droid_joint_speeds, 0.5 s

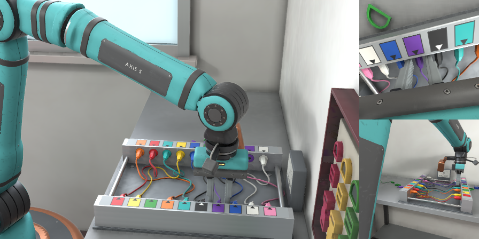R joints 20 10 99 0 71 -110, 704 -229 54, 0 1 -100, -100 0 0, 24. Camera 712 -1121 651, -10 91 -41, 99 11 0

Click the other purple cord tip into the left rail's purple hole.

[-0.22, -0.15, 0.05, -0.01, 0.11, 0.10, 0.75]
